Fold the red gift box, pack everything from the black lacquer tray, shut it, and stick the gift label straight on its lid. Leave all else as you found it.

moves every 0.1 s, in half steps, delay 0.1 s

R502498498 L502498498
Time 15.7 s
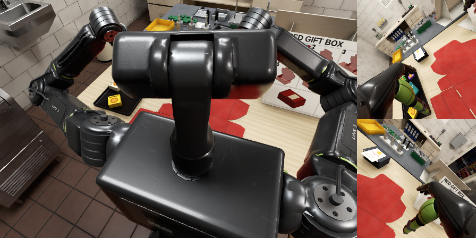C550 R549615400501600501537499593096t515488623i521606624m504606625r487607622l472604602e599599340 L463612403501600499464500407096t515512623i521394624m504394625r487393622l472396602e393608367

B497501500
B489504499
L500496494 B477509497
B466514495
R491492487 B457517495
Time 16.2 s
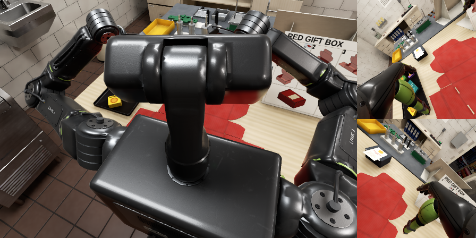C550 R546615395500600500538500593096t515488623i521606624m504606625r487607622l472604602e596599336 L460612398500600499463499407096t515512623i521394624m504394625r487393622l472396602e390608363

B449520494
B444522493
B440524493
B440524493
B441523493
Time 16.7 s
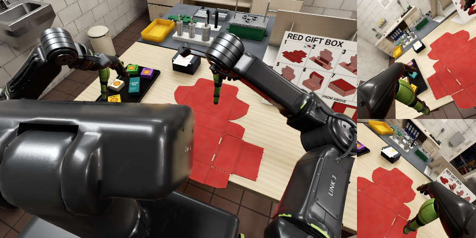C550 R525615370501600500540499592096t515488623i521606624m504606625r487607622l472604602e576599312 L440612376501600499461500408096t515512623i521394624m504394625r487393622l472396602e371608344

B443522493
B449520494
B458517495
B467513496
B477509497
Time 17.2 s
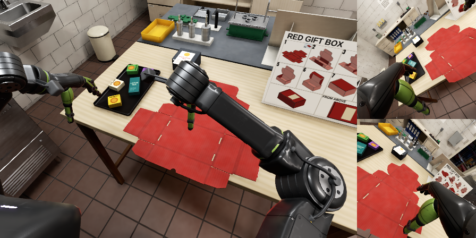C550 R507614348501600501542499591096t515488623i521606624m504606625r487607622l472604602e556599288 L421611355501600500459500409096t515512623i521394624m504394625r487393622l472396602e352608326

B488505498
hold
hold
hold
hold
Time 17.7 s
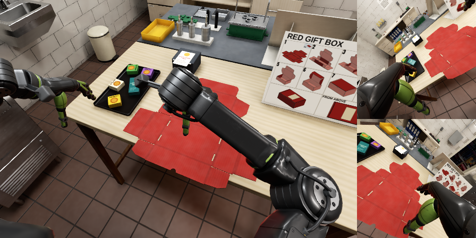C550 R505615345500600500542500591096t515488623i521606624m504606625r487607622l472604602e551599282 L420612353501600499458499409096t515512623i521394624m504394625r487393622l472396602e348608322

hold
hold
hold
hold
hold
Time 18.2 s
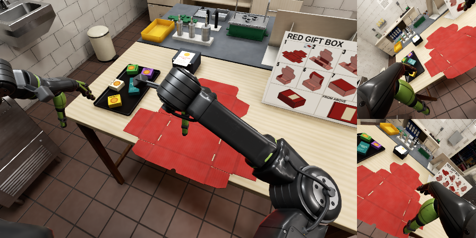C550 R504615345501600500542499591096t515488623i521606624m504606625r487607622l472604602e551599283 L419612353501600499459500409096t515512623i521394624m504394625r487393622l472396602e347608321

E490493
E468476
E443458
E431449
E442458
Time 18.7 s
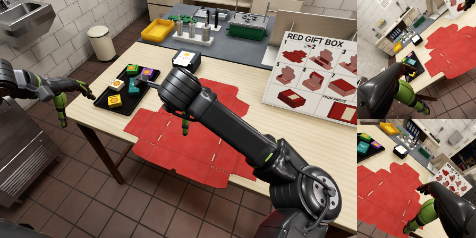C550 R504615345501600500542499591096t515488623i521606624m504606625r487607622l472604602e551599283 L419612353501600499459500409096t515512623i521394624m504394625r487393622l472396602e347608321

hold
hold
hold
hold
hold
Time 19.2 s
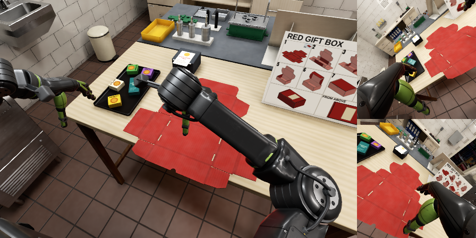C550 R504615345501600500542499591096t515488623i521606624m504606625r487607622l472604602e551599283 L419612353501600499459500409096t515512623i521394624m504394625r487393622l472396602e348608321

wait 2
Lt505497501i500497499m500499500
Lt534476501i501487494m500492499r500497499
Lt557446489i503478488m500478495r499488496l498496497
Lt554419469i505468477m500465486r497475488l494493495
Lt517411453i505474479m500468483r496472484l491487489
Lt486432460i503485486m500479486r497480486l490484486
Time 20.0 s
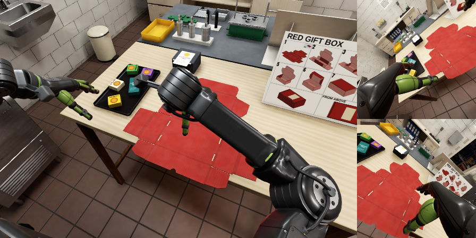C550 R504615345501600500542499591096t515488623i521606624m504606625r487607622l472604602e551599283 L419612353501600499459500409068t578450606i525369609m504365617r486375614l469393601e348608321

Li501494494m500489491r498489491l493488489
Lt487487492i500499499m501497497r499496496l497494494
Lt495501504i501503503m501519512r500508506l499499498
Lt493511513i502514512m501576516r503554519l502524514
Lt485518517i503521515m501605479r506595494l511566509
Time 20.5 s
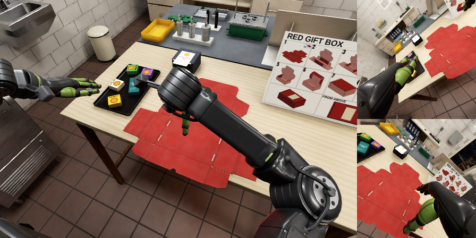C550 R504615345501600500542499591096t515488623i521606624m504606625r487607622l472604602e551599283 L419612353501600499459500409023t557400578i527362604m505362614r483365607l461381590e348608321

Lt478518514i502525515m501584444r506589454l517580476
Lt481511507r504551441l512556454
Lt488506501l508520459
Lt496503500m500499493l503501483
Lt500503502m500500498r500499494l501499495
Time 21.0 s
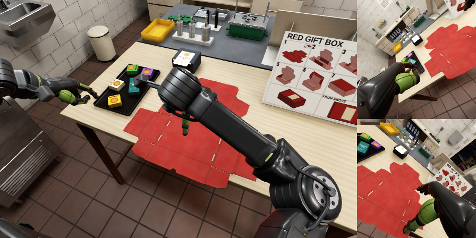C550 R504615345501600500542499591096t515488623i521606624m504606625r487607622l472604602e551599283 L419612353501600499459500409000t533419594i529389621m506460566r490464563l478463560e348608321

Rt505503501i500503499m500501500 Lt501503502l500499496
Rt534524501i501513494m500508499r500503499 Lt500502500
Rt557554489i503522488m500522495r499512496l498504497 Lt500501499
Rt554580469i505532477m500535486r497525488l494507495
Rt517589453i505526479m500532483r496528483l491513489
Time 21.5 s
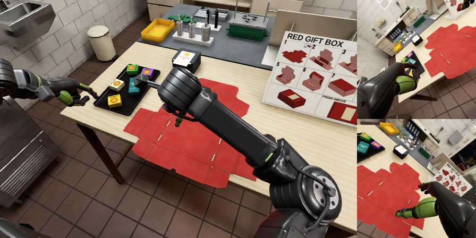C550 R504615345501600500542499591086t561520621i523621617m504621623r487614619l471605602e551599283 L419612353501600499459500409000t533422594i529389621m506460564r490463559l478462555e348608321

Rt486568460i503515486m501521486l490516486
Ri501506494m501511491r498510492l493512489
Rt487513492i500501499m500503497l497506494
Rt495499505i501497503m500481512r500492507l499501498
Rt494490512i502486512m500424516r502451519l502476514
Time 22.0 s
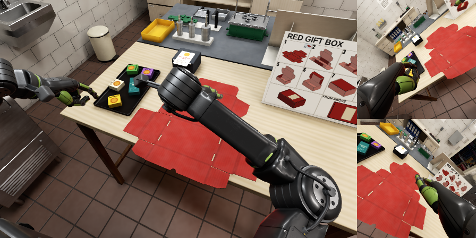C550 R504615345501600500542499591028t559601576i526640601m504649606r483639603l461620589e551599283 L419612353501600499459500409000t533422594i529389621m506460564r490463559l478462555e348608321

Rt486483517i503479515m501395479r506407496l511434509
Rt478480515i502475515m501416444r507410451l517420476
Rt481487507r504446441l512444454
Rt489493502l508480459
Rt496498500m500501493l503499483
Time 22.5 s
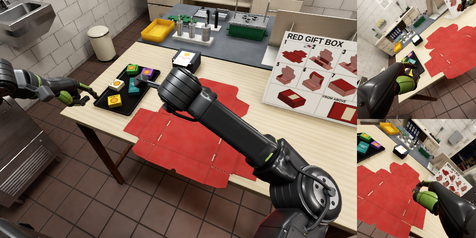C550 R504615345501600500542499591000t535581595i529612620m505540568r490536568l477537567e551599283 L419612353501600499459500409000t533422594i529389621m506460564r490463559l478462555e348608321

Rt499498500m500500498r500501494l501501495
R498498496l500501496
R497500497500500504500
R490506498498500510500r500501499
R484512499496500515500e500508500
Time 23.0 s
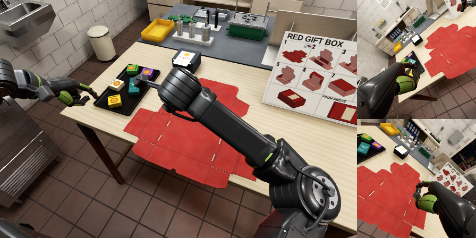C550 R503615345499600500542501591000t533578595i529611621m505540564r490537559l478538555e551600283 L419612353501600499459500409000t533422594i529389621m506460564r490463559l478462555e348608321

R475516498495500522500e502504499
R468518497495502531500e505510496 Le500500500
R458520495491502537500e505514496
R451518494490504544500e503518497
R444518493487508552500e501524497
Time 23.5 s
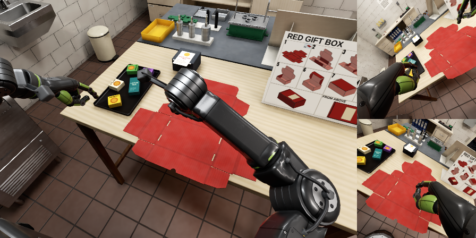C550 R493620345472596493541518590000t533578595i529611621m505540564r490538559l478538555e552602282 L419612353501600499459500409000t533422594i529389621m506460564r490463559l478462555e348608321

R439512491481510559500e506526493
R436504490478514566500e504526494
R436492490473518570500e505532491
R437478492467522577500e505528491
R444466497463524581500e506532489
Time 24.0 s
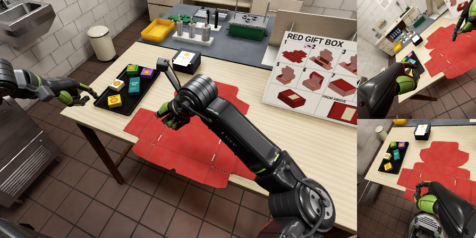C550 R474620343422561484529557577000t533578595i529611621m505540564r490538559l478538555e553609281 L419612353501600499459500409000t533422594i529389621m506460564r490463559l478462555e348608321

R455450503457528584500e506530489
R471436509453530584500e506526489
R488424517447530586500e508524485
R508418527446530587500e510522484
R530416537444530588500e512518483
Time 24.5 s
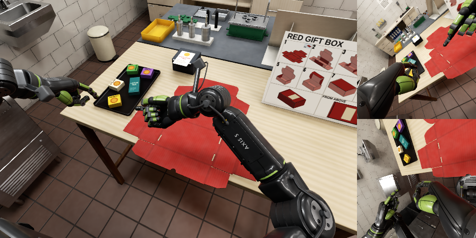C550 R464602346401483500484590540000t533578595i529611621m505540564r490538559l478538555e555616277 L419612353501600499459500409000t533422594i529389621m506460564r490463559l478462555e347608321

R551418549440532590500e511520482
R573428558438532589500e511520482
R593444567432530591500e511518482
R611466572430530592500e510520480
R622488573430530592500e509520481
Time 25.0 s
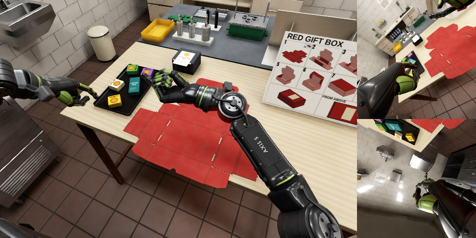C550 R483581365449432553422562504000t533578595i529611621m505540564r490538559l478538555e558620272 L419612353501600499459500409000t533422594i529389621m506460564r490463559l478462555e347608321

R632514571428530593500e510520480
R633536564428528593500e510518480
R632562556430526592500e509518481
R624580544431526589500
R615598530432526587500
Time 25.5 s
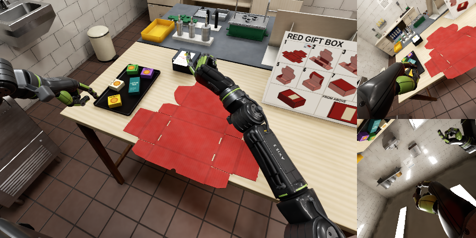C550 R521592385516471594402484512000t533578595i529611621m505540564r490538559l478538555e561624267 L419612353501600499459500409000t533422594i529389621m506460564r490463559l478462555e347608321

R602608515435526583500
R589614501439524581500
R576612487441524576500e509510481
R567610473443524568500
R558602460446524558500
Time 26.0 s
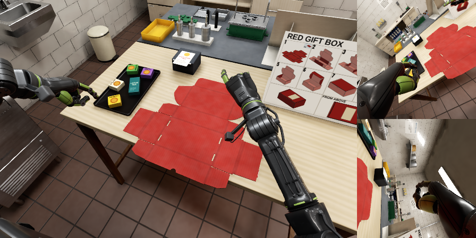C550 R546625386530548583441441555000t533578595i529611621m505540564r490538559l478538555e564628261 L419612353501600499459500409000t533422594i529389621m506460564r490463559l478462555e347608321

R552592450448524550500
R546578441450522543500
R539566436454518534500
R534554436459514530500
R526544437463512526500
